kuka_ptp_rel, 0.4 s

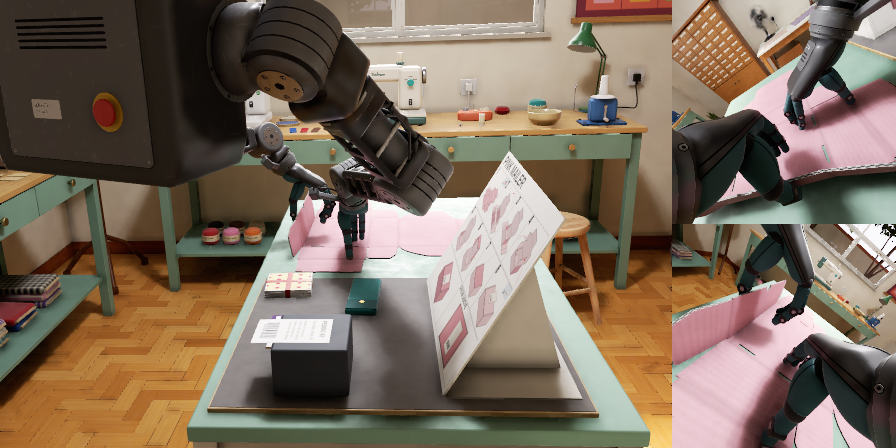R joints 47 16 -68 67 29 -45 32, 634 -23 835, 4 1 -100, 92 40 4, 96, tips 12 -13 122, 21 99 126, 4 105 125, -13 105 122. L joints 48 14 -45 52 63 -55 -39, 672 93 876, 1 0 -100, -58 82 0, 51, tips 15 -6 124, 21 -71 125, 4 -73 125, -12 -72 122. Torso joints 440. Base. Camera -690 -678 1362, 84 44 -31, 45 -89 -3

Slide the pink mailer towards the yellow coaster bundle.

L: PTP_REL {A1 1.45, A2 -0.34, A3 -0.63, A4 -2.24, A5 1.74, A6 -3.66, A7 -5.57}
L: GRIP(43.9)
L: SET_index({index_x 0.0, index_y 6.1, index_z 0.0})
L: SET_middle({middle_x -0.5, middle_y 5.0, middle_z 0.0})
L: SET_ring({ring_x 0.0, ring_y 6.2, ring_z 0.0})
